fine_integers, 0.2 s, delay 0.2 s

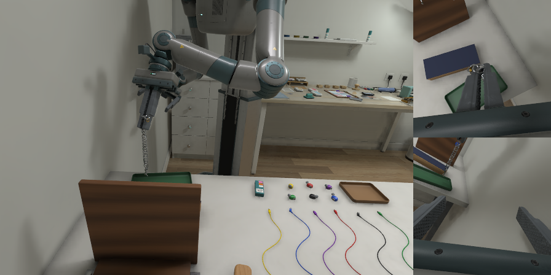R 422 -18 182, 83 52 -17, 54 -72 43, 128. L 624 294 217, 48 30 -82, 52 -85 0, 6. Camera 913 901 490, -60 -68 -42, -76 64 5
42234,-1770,18156,-20550,-11365,-19771,12800,62376,29357,21733,-27476,-7680,-8553,642

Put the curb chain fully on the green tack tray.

42228,-1769,18158,-20539,-11360,-19785,12800,61721,29716,17142,-27444,-7683,-8661,0
